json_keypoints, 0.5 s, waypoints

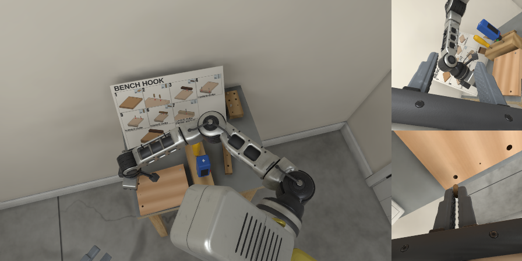R 528 -31 73, 9 0 -100, -52 85 -4, 6. L 382 218 323, 0 -100 0, -35 0 -94, 52. Base. Camera 120 143 1253, 26 -36 -90, -81 -58 0
{"right": {"points": [517.3, -31.5, 192.6, 535.0, -42.1, 73.7, 521.3, -19.8, 72.6]}, "left": {"points": [382.0, 337.5, 322.8, 369.2, 217.6, 288.7, 394.2, 217.5, 356.6]}, "base": [0.0, 0.0, 0.000]}

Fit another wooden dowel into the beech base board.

{"right": {"points": [515.0, -33.6, 162.2, 531.0, -41.7, 43.2, 520.6, -24.6, 42.3]}, "left": {"points": [382.0, 337.5, 322.4, 369.2, 217.6, 288.3, 394.2, 217.5, 356.1]}, "base": [-0.7, 0.1, 0.000]}
